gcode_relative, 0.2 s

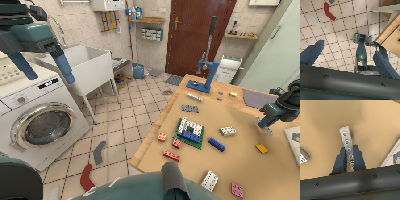R 504 -463 62, 0 0 -100, 18 -98 0, 14. L 333 328 336, 0 0 -100, 0 -100 0, 110. Base. Camera 112 14 489, 74 12 -66, 16 -99 0

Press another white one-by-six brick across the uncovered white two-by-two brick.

T1 G91 G1 X-11.5 Y43.3 Z7.0 A-0.3 B-0.2 C-4.1 S0.0
